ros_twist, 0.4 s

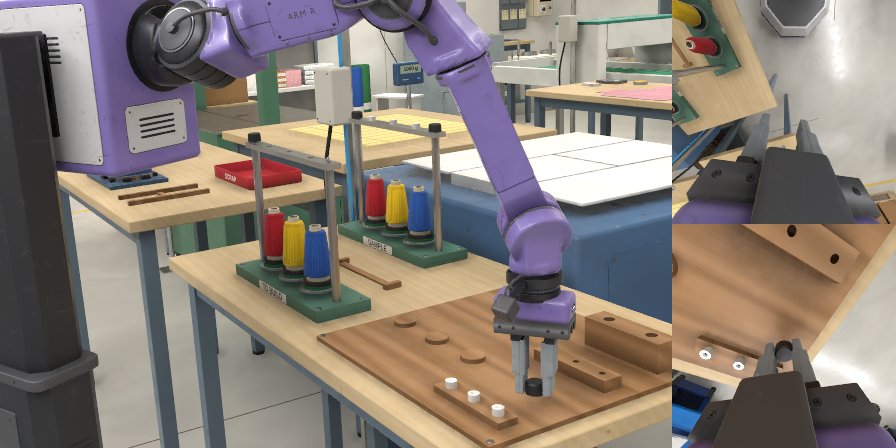R 204 -654 36, 0 0 -100, 20 -98 0, 24. L 389 287 375, 0 0 -100, -58 82 1, 40. Base. Camera -784 -1088 534, 77 58 -25, 59 -81 -6

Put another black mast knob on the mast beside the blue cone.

right_twist: {linear: {x: 0.054, y: 0.103, z: 0.104}, angular: {x: 0.00, y: 0.00, z: 0.72}}
right_gripper: {position: 0.000}
left_twist: {linear: {x: 0.128, y: -0.192, z: -0.032}, angular: {x: 0.00, y: 0.00, z: -0.32}}
left_gripper: {position: 0.040}
cmd_vel: {linear: {x: 0.000, y: 0.000}, angular: {z: 0.000}}
